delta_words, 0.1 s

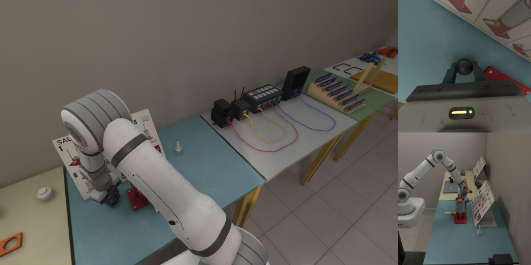R -368 752 393, 0 100 0, 40 0 92, 38. Base. Camera 775, 0 67 74, 100 0 0

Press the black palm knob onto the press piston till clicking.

R up 12 near 1 close 10 B500500500
